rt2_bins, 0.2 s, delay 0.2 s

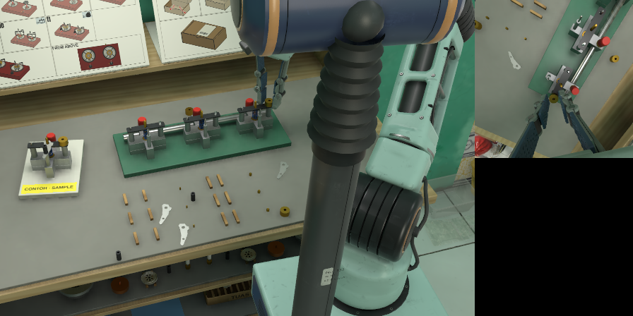R 569 -2 105, 0 0 -100, 68 73 0, 24. Camera -565 379 979, 72 -20 -66, -24 -97 2

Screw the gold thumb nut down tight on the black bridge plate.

0 128 128 128 128 129 39 229
